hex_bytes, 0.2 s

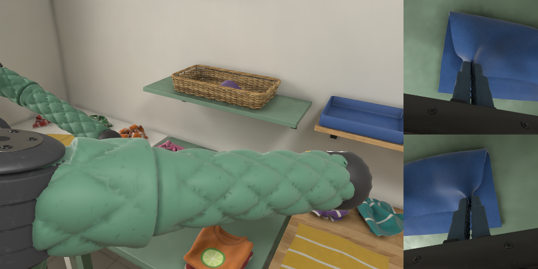R -97 702 821, 0 96 26, 86 14 -48, 5. L -249 702 909, 23 96 13, 85 -14 -51, 4. Base. Camera 1558, 1 46 89, 100 -3 0

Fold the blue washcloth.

76281084D7FF7E5803F077567E88507FE7ED7FEF26800800800
